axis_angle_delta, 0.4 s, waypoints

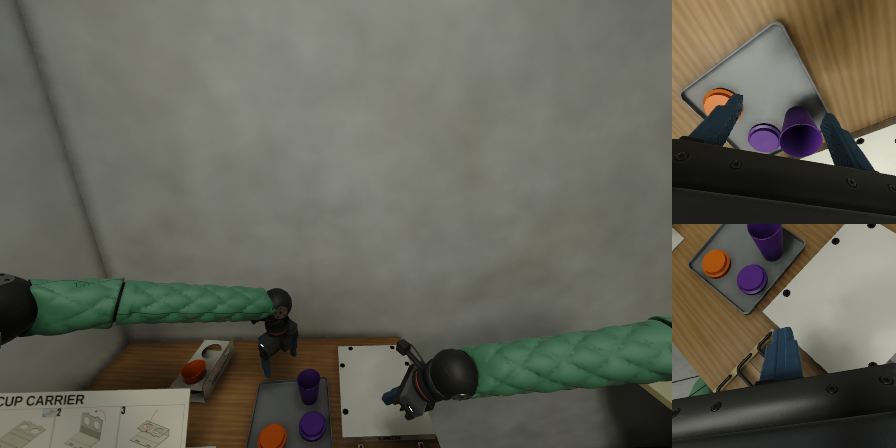R 586 -216 957, 42 45 -79, 73 -68 0, 0. L 774 54 917, 0 0 -100, 67 -75 0, 88. Base. Camera 157 -18 1565, 93 -15 -32, -16 -99 0

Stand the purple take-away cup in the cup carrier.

right position: 0.0 0.0 0.0; gripper: 0.0
left position: -2.1 -8.1 0.2; rotation: -0.56 -0.54 -0.62 0.1
base: 0.0 0.0 0.0
